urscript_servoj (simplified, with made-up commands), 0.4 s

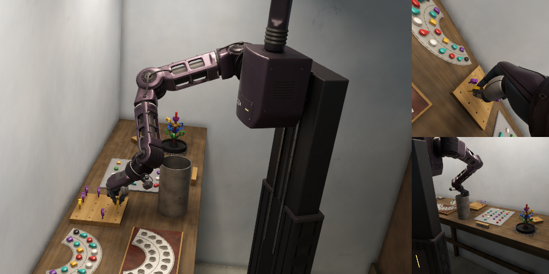R joints 74 13 -123 90 34 -75 109, 491 -44 939, -3 -21 -98, 99 -17 0, 0, tips 12 32 104, 14 41 105, 5 37 58, -8 34 51, -18 33 47. Torso joints 861. Base. Camera 683 1199 1740, -32 -86 -41, -95 31 10
servoj([1.2930, 0.2321, -2.1408, 1.5650, 0.6006, -1.3144, 1.8960])
rq_move(255)
set_thumb([0.012, 0.032, 0.104])
set_index([0.014, 0.041, 0.105])
set_middle([0.005, 0.037, 0.058])
set_ring([-0.008, 0.034, 0.051])
set_little([-0.018, 0.033, 0.047])
set_torso([0.861])
set_base([0.000, 0.000, 0.0000])

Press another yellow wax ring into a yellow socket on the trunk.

servoj([1.3442, 0.2482, -2.0917, 1.6530, 0.6622, -1.3205, 1.9152])
rq_move(254)
set_thumb([0.013, 0.036, 0.103])
set_index([0.015, 0.038, 0.103])
set_ring([-0.009, 0.034, 0.052])
